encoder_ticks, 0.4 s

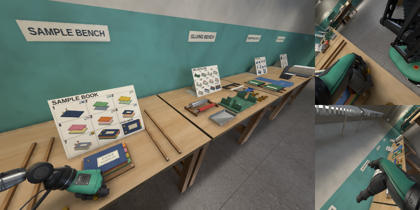R joints 45 78 66 143 81 -104 123, 202 -319 1459, 90 44 8, 41 -89 20, 96, tips 15 -12 123, 21 106 124, 4 106 125, -13 107 122, -28 104 102. L joints 93 81 -118 124 107 -39 -63, 322 202 816, 1 -1 -100, -6 100 -1, 6, tips 18 -31 106, 18 -61 107, 6 -44 70, -10 -40 63, -21 -40 56. Torso joints 260. Base. Camera 140 -9 1335, 84 -9 -53, -10 -100 1
2564,2937,2794,3680,2974,867,3446,96,15,-12,123,21,106,124,4,106,125,-13,107,122,-28,104,102,3101,2968,702,3458,3262,1601,1335,6,18,-31,106,18,-61,107,6,-44,70,-10,-40,63,-21,-40,56,260,0,0,2048

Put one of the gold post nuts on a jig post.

2564,2937,2794,3680,2974,867,3446,96,15,-12,123,21,106,124,4,106,125,-13,107,122,-28,104,102,3104,2970,704,3461,3262,1598,1337,0,18,-36,104,19,-54,105,6,-44,66,-10,-40,59,-21,-40,53,260,0,0,2048
